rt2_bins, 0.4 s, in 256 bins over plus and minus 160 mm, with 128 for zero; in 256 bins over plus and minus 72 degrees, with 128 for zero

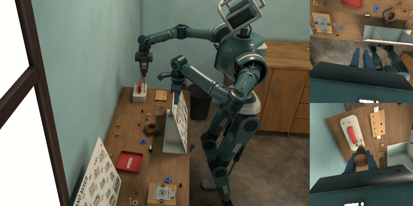R 546 -273 235, -1 -1 -100, -98 21 0, 29. L 429 298 371, 0 0 -100, -32 -95 0, 13. Base. Camera 684 1620 1275, -9 -82 -56, -99 10 2

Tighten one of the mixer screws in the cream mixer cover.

0 125 127 128 128 128 219 255 128 128 128 128 128 128 225 128 128 128
